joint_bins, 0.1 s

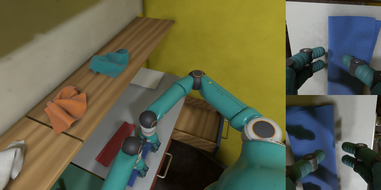R joints 107 59 -78 111 -90 83 71, 474 -118 865, 4 0 -100, -100 -8 -4, 26, tips 0 -22 145, 12 21 146, -12 21 146. L joints 99 38 -62 101 -100 99 87, 468 13 864, 5 0 -100, 100 8 5, 26, tips 0 22 145, 12 -21 147, -12 -21 146. Torso joints 403. Base. Camera 239 226 1659, 40 -58 -71, -86 -50 -7

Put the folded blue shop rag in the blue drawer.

127 127 127 127 126 127 128 52 128 128 128 128 128 128 128 128 128 127 128 127 128 127 127 128 53 128 128 128 128 128 128 128 128 128 128 128 128 128
